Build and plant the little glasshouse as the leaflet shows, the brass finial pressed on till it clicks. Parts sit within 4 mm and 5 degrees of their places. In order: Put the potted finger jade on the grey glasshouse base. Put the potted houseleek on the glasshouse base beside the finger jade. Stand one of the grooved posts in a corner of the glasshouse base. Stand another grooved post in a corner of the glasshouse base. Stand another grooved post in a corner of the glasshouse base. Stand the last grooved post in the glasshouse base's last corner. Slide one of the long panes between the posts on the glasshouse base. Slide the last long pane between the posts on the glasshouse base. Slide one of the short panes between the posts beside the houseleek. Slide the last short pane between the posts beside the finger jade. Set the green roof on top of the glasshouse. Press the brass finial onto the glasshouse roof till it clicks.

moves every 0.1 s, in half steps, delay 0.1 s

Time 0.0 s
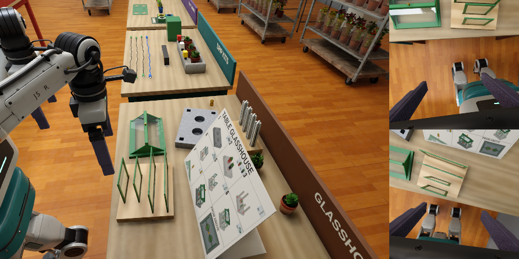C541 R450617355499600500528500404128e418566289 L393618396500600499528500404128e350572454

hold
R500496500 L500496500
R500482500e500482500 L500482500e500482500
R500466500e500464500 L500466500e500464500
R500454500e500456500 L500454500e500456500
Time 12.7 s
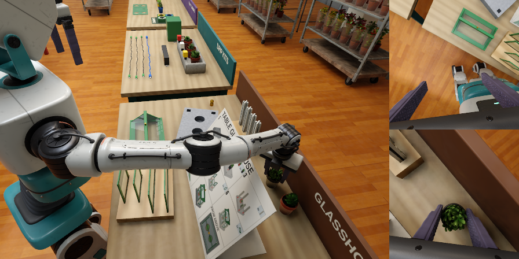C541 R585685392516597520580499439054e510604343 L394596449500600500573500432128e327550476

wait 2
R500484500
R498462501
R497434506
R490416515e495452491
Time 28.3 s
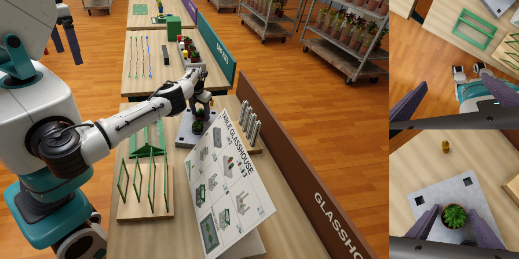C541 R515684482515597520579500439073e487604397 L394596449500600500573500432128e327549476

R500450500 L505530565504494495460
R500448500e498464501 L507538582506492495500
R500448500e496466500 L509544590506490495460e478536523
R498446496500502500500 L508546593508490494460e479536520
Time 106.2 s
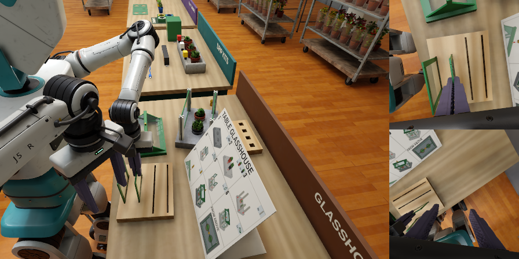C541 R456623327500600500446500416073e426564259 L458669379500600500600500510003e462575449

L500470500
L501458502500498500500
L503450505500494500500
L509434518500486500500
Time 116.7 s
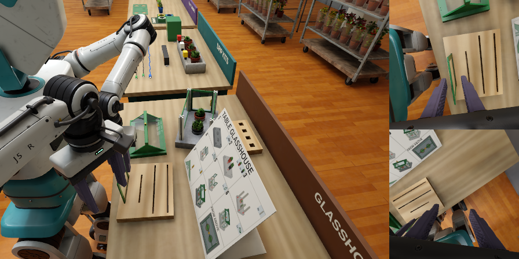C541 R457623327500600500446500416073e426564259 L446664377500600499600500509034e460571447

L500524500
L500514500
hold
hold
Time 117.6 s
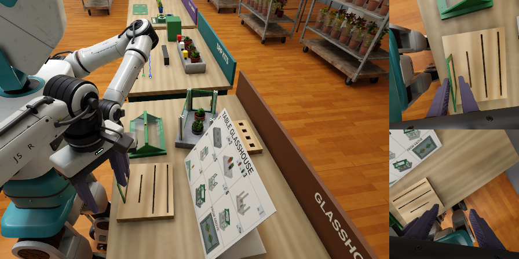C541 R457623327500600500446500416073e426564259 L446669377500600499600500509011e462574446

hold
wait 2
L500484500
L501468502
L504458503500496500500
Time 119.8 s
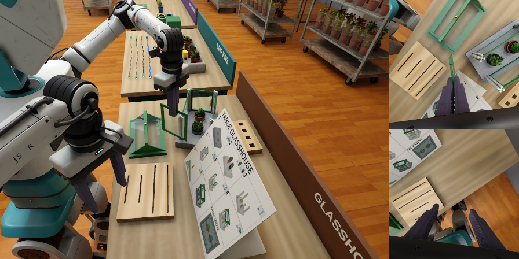C541 R457623327500600500446500416073e426564259 L489633421500600500552500585003e443567481

L564466561502462499500
L565470561502464499500
L561482556502468499500
L545498542502476499500
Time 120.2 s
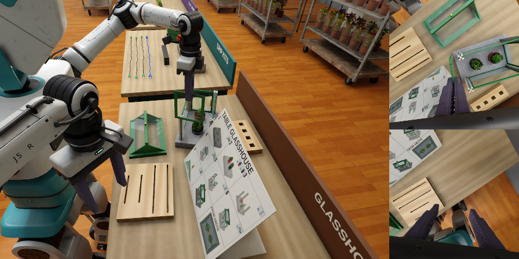C541 R457623327500600500446500416073e426564259 L503626435500600500526500597003e443567481

L527510526502482499500
L513510511
L504504503
hold
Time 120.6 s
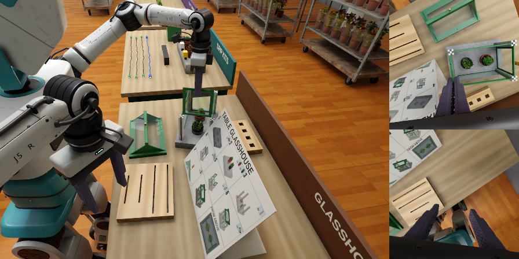C541 R457623327500600500446499416073e426564259 L509627442500600500512500599003e445568479

hold
L499502498
L496502497497500499500
L496506497
L499508498
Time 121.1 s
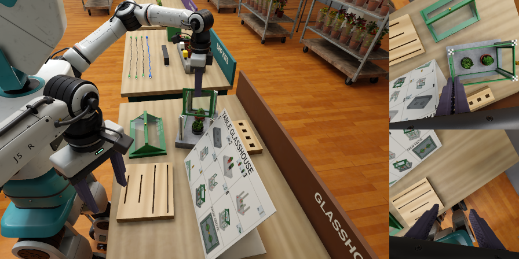C541 R457623327500600500446500416073e426564259 L509627441501600500513500599003e445568480

L502510499
L500512500
L500512500
L500512500
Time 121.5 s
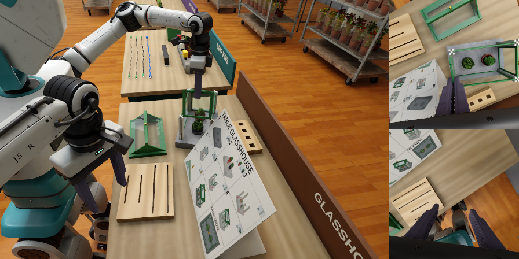C541 R457623327500600500446500416073e426564259 L509629441501600499513500599003e445569481

L500508500
hold
L500500500
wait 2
L500516500
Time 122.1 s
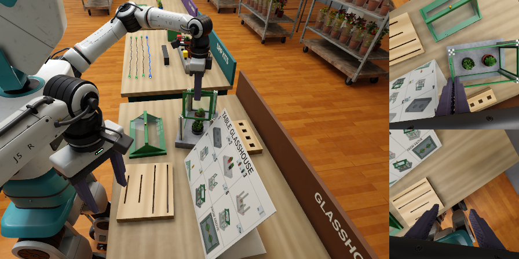C541 R457623327500600500446500416073e426564259 L509631441501600499513500599003e445570481

L500536500
L500548500
L500550500e501512506
L500550500
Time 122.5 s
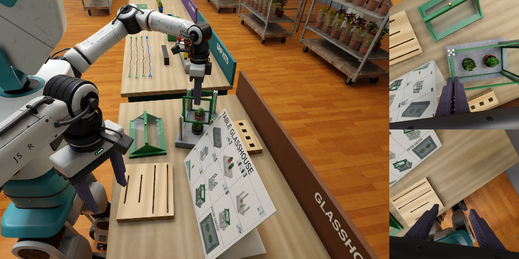C541 R457623327500600500446500416073e426564259 L509637441501600500513500599003e446572482

L500550500
L500552500
L500552500
L498552501
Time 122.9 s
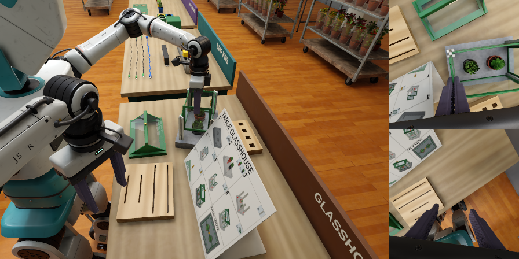C541 R457623327500600500446500416073e426564259 L509649441501600500513500599003e447576483

L500548500
L500540500
L500530500500500500519
L500518500
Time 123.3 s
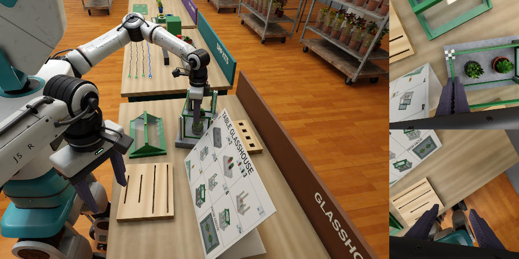C541 R457623327500600500446500416073e426564259 L509659441501600500513500599003e448580484

hold
hold
hold
hold
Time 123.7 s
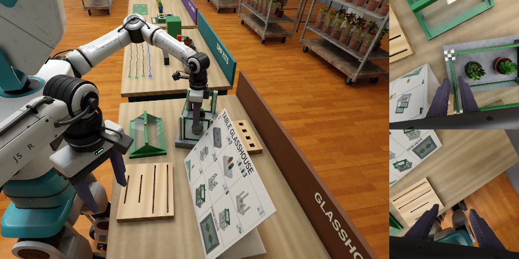C541 R457623327500600500446500416073e426564259 L509661441501600500513500599022e448581484

hold
L500480500
L500460500
L498448501500504500500
L492446502500510500518e488474502
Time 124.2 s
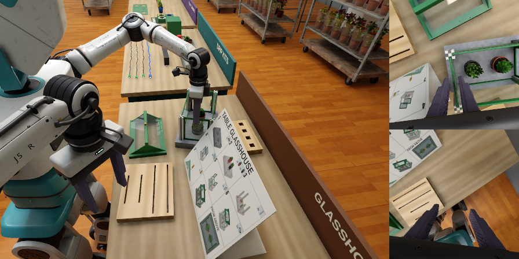C541 R457623327500600500446499416073e426564259 L509656441501600499513501599022e448579484

L474454507500522500500
L452466512500534500500
L438484515500538500500
L432498517501538502500
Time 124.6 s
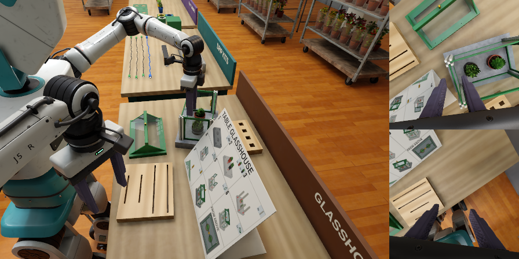C541 R457623327500600500446500416073e426564259 L502647443501600499532500595040e443575488

L431508518501538502500
L431512516501536502500
L431514516499536503500
L434516516499538503500e456516537
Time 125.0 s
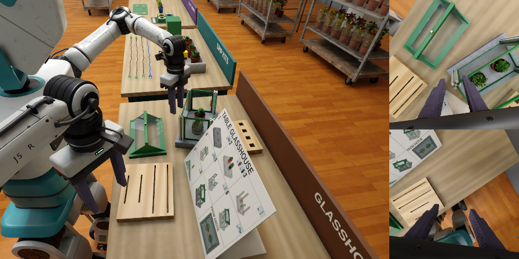C541 R456623327499600500446500416073e426564259 L486649446501600500557500582040e433578497

L434518516501538502500e456514532
L433520515501536502500
L434524516501536502500
L435526518501538502500
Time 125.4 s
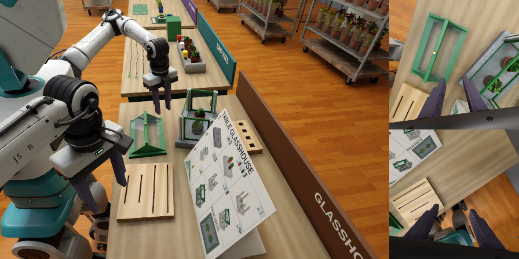C541 R456623327500600500446500416073e426564259 L472653449500600500578500563040e423582505

L436528515501538502500
L439532514501536502500
L444538514501536502500
L450544513498536501500
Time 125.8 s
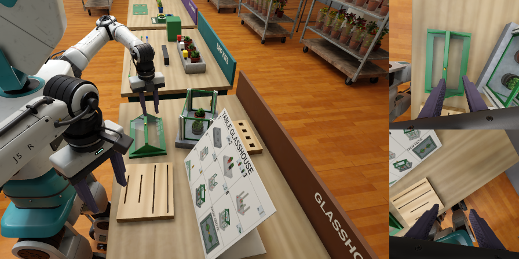C541 R456623327500600500446500416073e426564259 L458659452500600500592500539040e413590510

L466542509498530501500
L479536504501522502500
L492522502501512502500
L498508501500504500500
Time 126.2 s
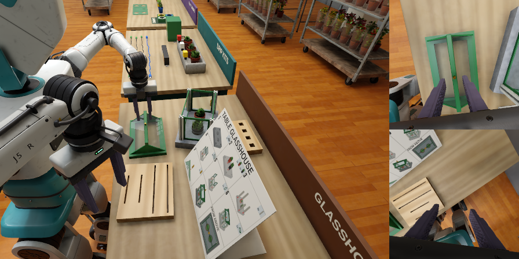C541 R456623327500600500446500416073e426564259 L452668453500600500598500519040e406596513

hold
hold
L504514498
L504530500
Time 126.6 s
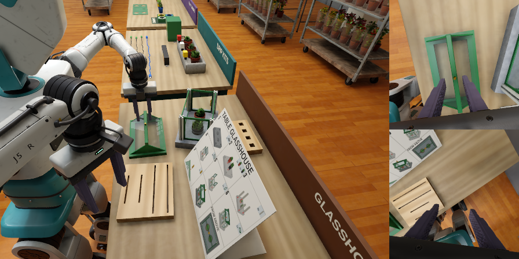C541 R456623327500600500446500416073e426564259 L452668454500600500598500518040e406597513

L503538501
L500538500
L500532500
L500526500
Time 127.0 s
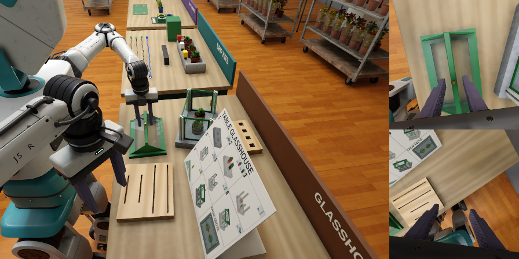C541 R457623327500600500446500416073e426564259 L452676454500600500598500518040e408598513

L500514500
hold
hold
L500500500500500500460
hold
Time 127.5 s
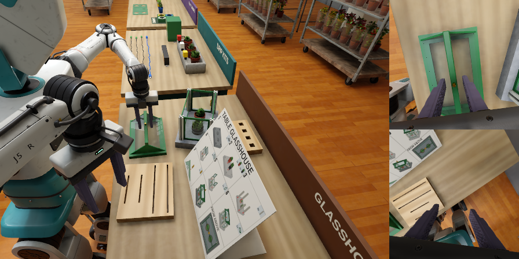C541 R456623327500600500446500416073e426564259 L452679454500600500598500518040e408599513

hold
hold
hold
hold
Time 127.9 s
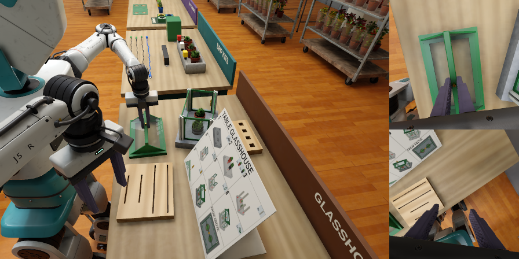C541 R457623327500600500446500416073e426564259 L452679454500600500598500518014e408599513

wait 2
L500482500
L502460499500502500500
L504432500500506500500
L508410503500508500500
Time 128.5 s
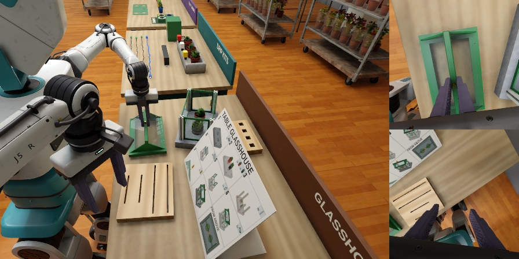C541 R457623327500600500446499416073e426564259 L452675454500600500598500518014e407598513

L515398503502508499500
L522398504502510499500
L533400507500510500500
L543404509500510500500e524456485
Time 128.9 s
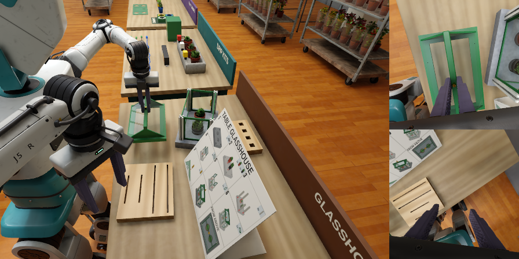C541 R457623327500600500446499416073e426564259 L455654454500600500599500511014e408593512

L557412511500510500500
L569422516502510499500
L582440518502510499500
L593456519501510497500
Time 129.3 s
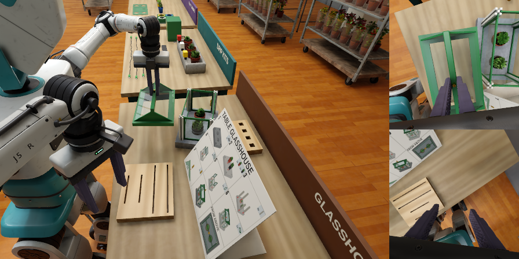C541 R456623327500600500446499416073e426564259 L467635457499600500600501503014e415584509

L600474522499508498500e549472465
L602486523501508497500e552476461
L605498524502510499500e557484459
L605506524502510499500e560492455
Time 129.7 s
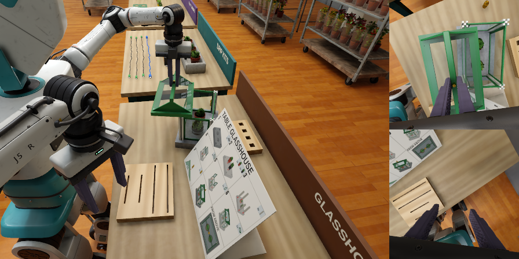C541 R457623327500600500446499416073e426564259 L488628462499600499600501496014e426578501

L598516523501508497500e556498457
L584522519501508497500
L559526514503506496500
L534526509503504496500
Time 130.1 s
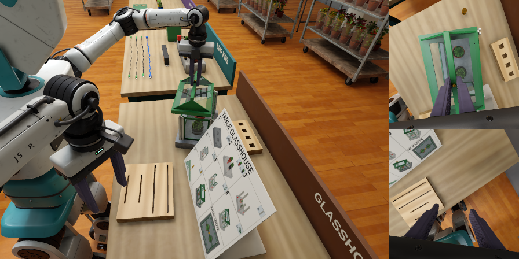C541 R457623327500600500446499416073e426564259 L508631467499600499599501489014e439578492

L513518504
L503506501500500500500
L500500500
hold
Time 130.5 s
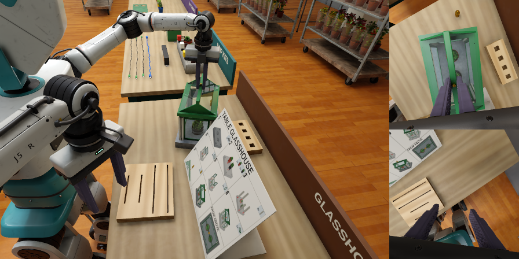C541 R457623327500600500446499416073e426564259 L513635469500600500599500487014e442579490

hold
L498502501
L498506501
L498508501
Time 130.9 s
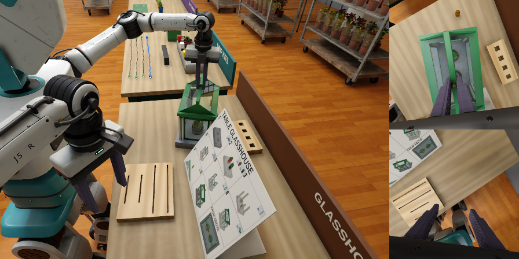C541 R457623327500600500446499416073e426564259 L513636469500600500599500487014e442579490

L500508500
L500508500
L498508501
L498506501
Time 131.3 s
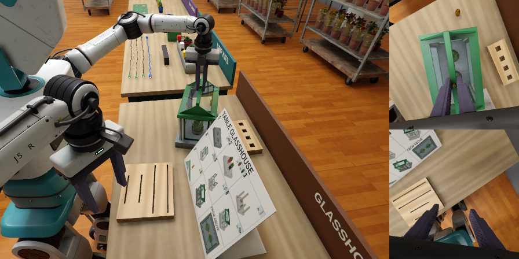C541 R457623327500600500446499416073e426564259 L513638469500600500599500487014e442580491

L500506500
L499508498
L499510498500500500516
L500506500
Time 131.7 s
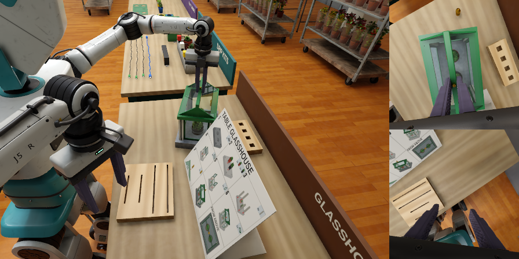C541 R457623327500600500446499416073e426564259 L512640469500600500599500487014e442581491

hold
L500500500
hold
hold
hold
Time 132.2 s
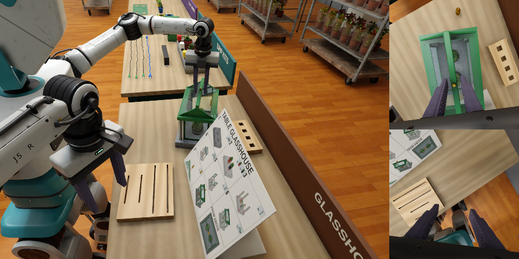C541 R457623327500600500446500416073e426564259 L513640469500600500599500487030e442581492

L500482500
L500464500
L500454500
L500454500500500500521
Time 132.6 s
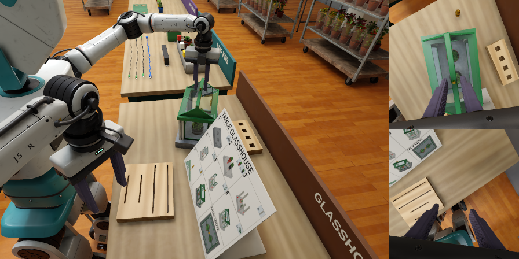C541 R457623327500600500446500416073e426564259 L513635469500600500599500487030e442580491

L500452500
L500456500
L500472500
L500490500
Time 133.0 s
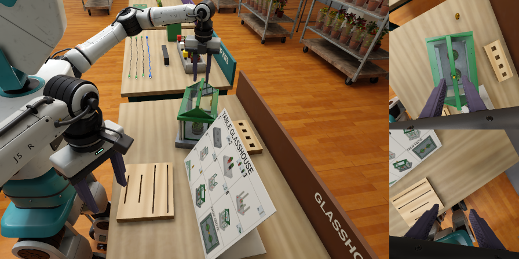C541 R456623327500600500446500416073e426564259 L513626469500600500599500487048e442576489

hold
hold
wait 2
B505500500
B516500500
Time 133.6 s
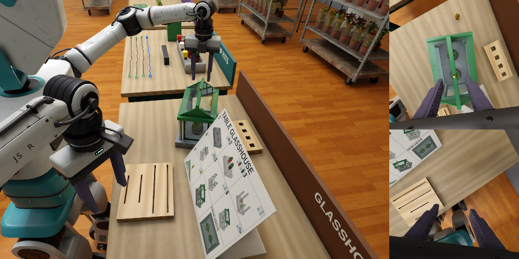C541 R457623327500600500446500416073e426564259 L513625469500600500599500487051e442576488

B528500500
B531500500
B523500500
hold
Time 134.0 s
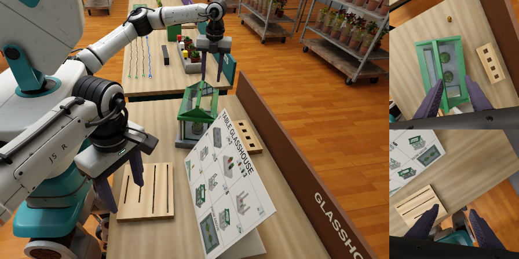C541 R468623327499600500446499416073e435564259 L524626469500600500599500487051e452576489

hold
hold
hold
hold
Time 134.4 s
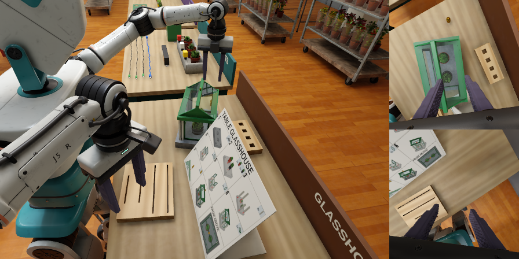C541 R468623327500600500446500416073e438564259 L524625469500600500599500487051e454576489

hold
hold
L508508520502508499500
L518518543504518500500
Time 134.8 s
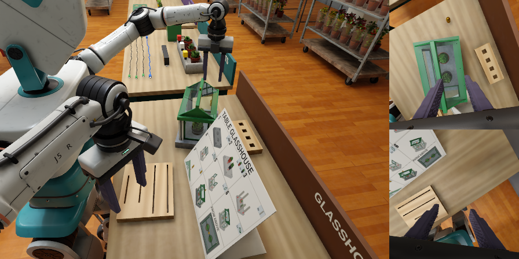C541 R468623327500600500446500416073e437564259 L525625469500600500599500486051e454576489

L525528566506526499500
L533532580508532498500
L535538588507534496500
L532542587507536496500
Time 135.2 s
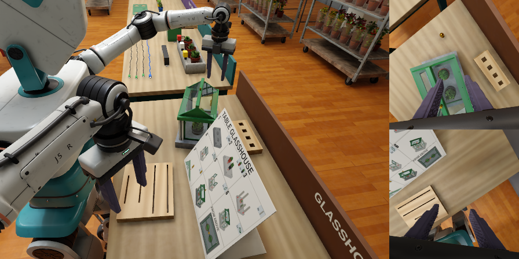C541 R468623327500600500446500416073e438564259 L530632485501600505594500466051e456579489

L528544587509536495500
L525548586509536495500
L518554583508536494500
L511560578508536494500
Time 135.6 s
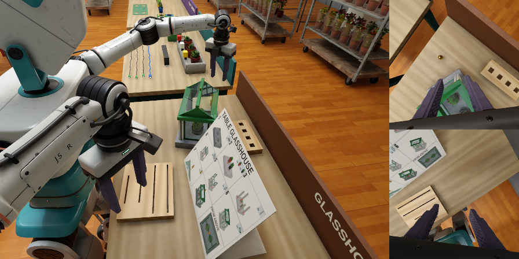C541 R468623327500600500446500416073e438564259 L535642504506599509582500443051e458585489

L499568571508536494500
L489576560507536492500
L485582549505536493500
L486586539505534493500
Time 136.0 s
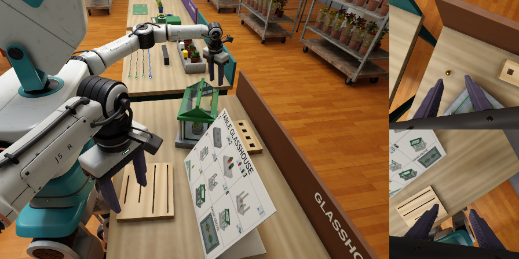C541 R468623327500600500446500416073e437564259 L534658518514598511563500423051e452592497

L493588526505532493500e471530526
L495582516503530494500
L497564508502524495500
L499544503500516496500
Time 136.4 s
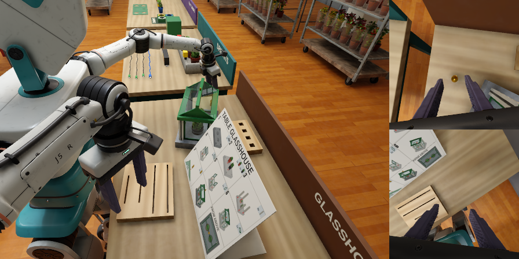C541 R468623327500600500446500416073e437564259 L532676523521597510543500410051e446599502

L500522500501508497500
hold
hold
hold
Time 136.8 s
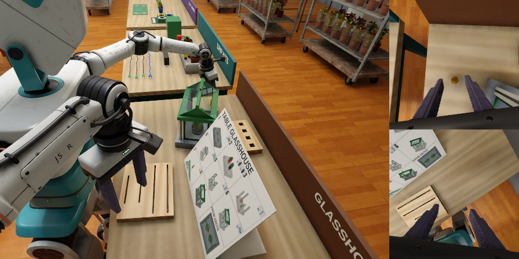C541 R468623327500600500446500416073e438564259 L532680523523597510538500408051e444602504

L503518501
L505538502
L504548500498500501500
L502546499
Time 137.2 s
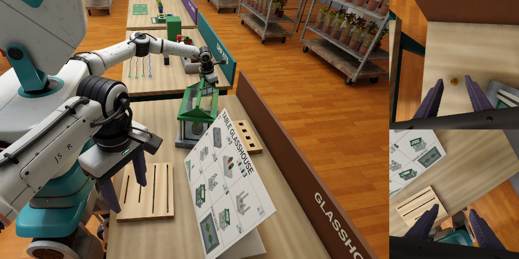C541 R468623327500600500446500416073e438564259 L533685524523597509538500408051e445604503

L500540500
L500532500
L498518501
hold
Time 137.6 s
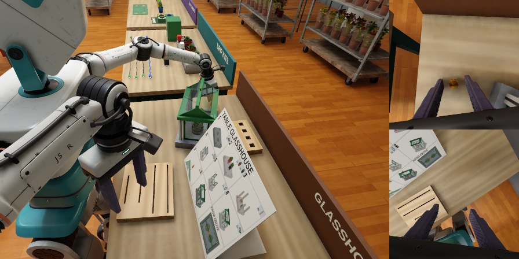C541 R468623327500600500446500416073e438564259 L533693523522597509539500408051e447608501

hold
L501500502500500500460
L501500502500500500460
L500502500500500500460
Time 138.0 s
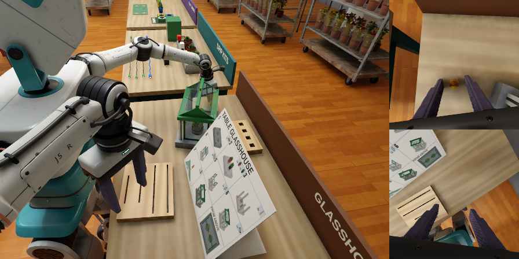C541 R468623327500600500446500416073e438564259 L533694524523597509539500408051e447608501

hold
L500500500500500500460
L500500500500500500475
hold
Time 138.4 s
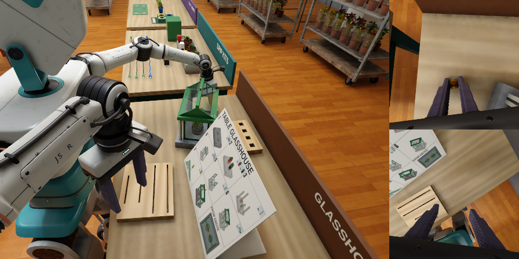C541 R468623327500600500446500416073e438564259 L533694524523597509539500408020e447608501

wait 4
L500478500
L499454498
L500424496
L501406488
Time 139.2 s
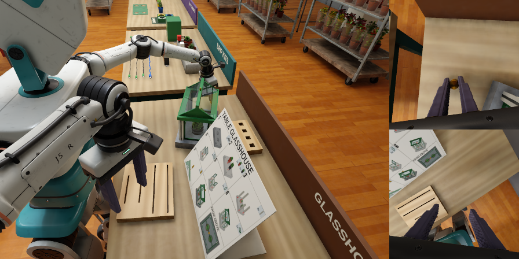C541 R468623327500600500446499416073e438564259 L533687523523597509538500408020e446606502

L501396484
L499396476e492452502
L498396465e493452499
L498400454e498462496
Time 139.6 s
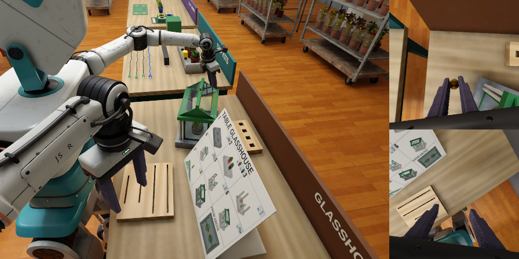C541 R468623327500600500446499416073e438564259 L533665519523597509539500408020e443597504

L498408445
L497416434500500500500
L492422425
L487428419
